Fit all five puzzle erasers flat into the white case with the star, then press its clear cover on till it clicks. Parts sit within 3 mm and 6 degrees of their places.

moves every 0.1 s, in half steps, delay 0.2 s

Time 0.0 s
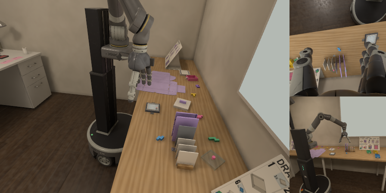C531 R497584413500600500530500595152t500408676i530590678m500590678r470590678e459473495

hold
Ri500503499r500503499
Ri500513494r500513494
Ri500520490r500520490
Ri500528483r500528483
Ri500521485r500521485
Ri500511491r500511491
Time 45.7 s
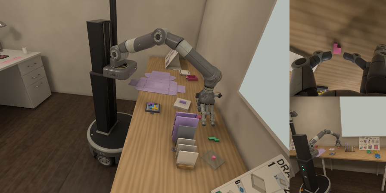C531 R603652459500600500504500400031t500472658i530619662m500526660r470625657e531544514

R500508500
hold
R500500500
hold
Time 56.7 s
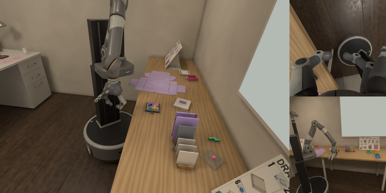C531 R456642456500600500413500549030t500472658i530625657m500526661r470622659e460499522

R500500500 B489501426
B489501430
B490501435
B491501440
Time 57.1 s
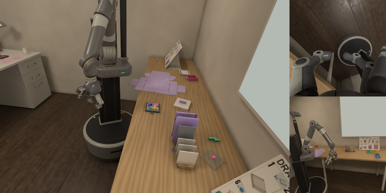C531 R421642459500600500429500570030t500472658i530625657m500526661r470625657e441499521

B491501445
B492501451
B494501458
R502500500 B495501466
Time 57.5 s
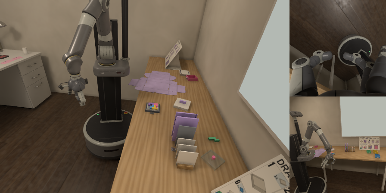C531 R401642465500600500441500581030t500472658i530625657m500526661r470625657e433499523

B496501473
R502500500 B497501480
B498500488
R502500498500498500500 B500500494
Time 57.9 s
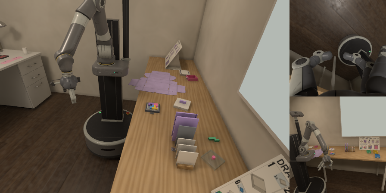C531 R388642471500600500451500587030t500472658i530625657m500526661r470625657e426499525

B508500492
R500500500 B520500481
B533499466
R498502499 B544498454
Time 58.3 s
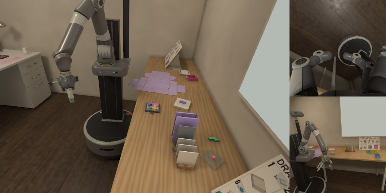C531 R385642472500600500452500588030t500472658i530625657m500526661r470625657e424499524

B552498447
R497500499500502500500 B558497443
B561497439
B562496440
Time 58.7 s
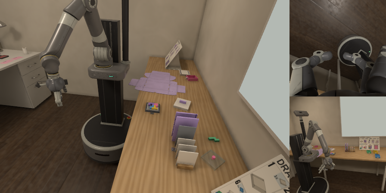C531 R371642459500600500463500593030t500472658i530625657m500526661r470625657e416499507

B559497442
B552497449
R501500502 B543498457
B534498468
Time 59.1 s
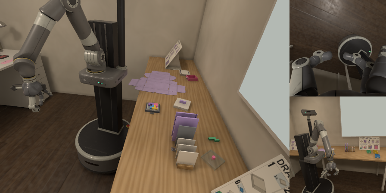C531 R344642443500600500483500599030t500472658i530625657m500526661r470625657e396499479

B522499480
R503498500
B502499504
B503499513
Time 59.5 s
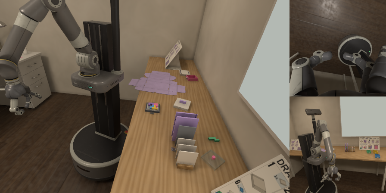C531 R331642438500600500492500600030t500472658i530625657m500526661r470625657e388499471

R500502497500498500500 B506499521
B509499529
B511499536
B513500544
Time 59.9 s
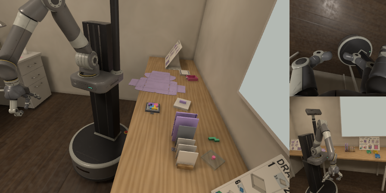C531 R334642434500600500488500599030t500472658i530625657m500526661r470625657e389499469

R501500497 B516500551
B518500557
B519500563
B521501569
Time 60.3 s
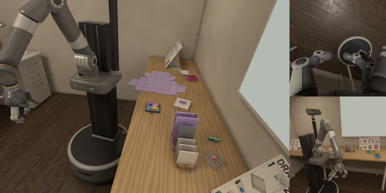C531 R346642417500600500474500596030t500472658i530625657m500526661r470625657e397499458

B523501574
R502500499 B524501578
B524501581
B525502584
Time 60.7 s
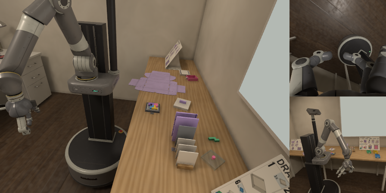C531 R364642398500600500457500590030t500472658i530625657m500526661r470625657e405499449

B526502586
B526502585
B526502584
B526502583
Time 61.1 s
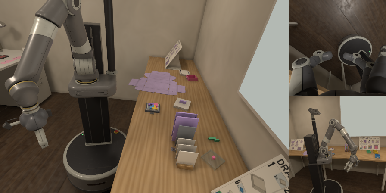C531 R393642380500600500436500577030t500472658i530625657m500526661r470625657e420499439

B525502582
B524502579
B523502574
B522502569
